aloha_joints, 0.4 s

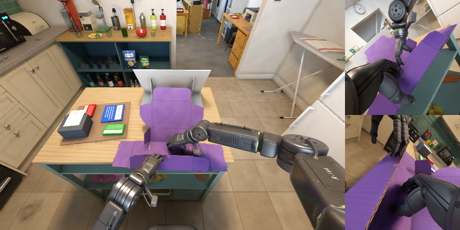R joints 60 33 -91 90 80 -39 -27, 468 -22 875, 0 1 -100, 20 98 1, 46, tips 13 15 104, 17 72 106, 3 75 105, -10 76 102, -23 77 91. L joints -22 14 -25 132 -3 -52 6, 361 64 910, 28 -12 -95, -87 38 -30, 60, tips 13 -3 104, 18 -75 105, 4 -75 105, -11 -79 102, -23 -76 91. Torso joints 823. Base. Head 0 47. Camera 130 1 1493, 68 0 -73, 0 -100 0
[-0.391, 0.239, -0.432, 2.312, -0.047, -0.910, 0.108, 0.74, 0.013, -0.003, 0.104, 0.018, -0.075, 0.105, 0.004, -0.075, 0.105, -0.011, -0.079, 0.102, -0.023, -0.076, 0.091, 1.042, 0.571, -1.582, 1.577, 1.398, -0.673, -0.468, 0.57, 0.013, 0.015, 0.104, 0.017, 0.072, 0.106, 0.003, 0.075, 0.105, -0.010, 0.076, 0.102, -0.023, 0.077, 0.091, 0.823, 0.000, 0.000, 0.000, 0.001, 0.819]

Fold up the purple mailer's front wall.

[-0.682, 0.392, -0.337, 2.320, -0.058, -0.392, 0.178, 0.74, 0.013, -0.003, 0.104, 0.018, -0.075, 0.105, 0.004, -0.076, 0.105, -0.011, -0.080, 0.102, -0.023, -0.077, 0.091, 1.029, 0.570, -1.586, 1.561, 1.404, -0.663, -0.487, 0.71, 0.012, 0.005, 0.104, 0.017, 0.074, 0.106, 0.003, 0.075, 0.105, -0.010, 0.076, 0.102, -0.023, 0.077, 0.091, 0.822, 0.000, 0.000, 0.000, 0.000, 0.819]
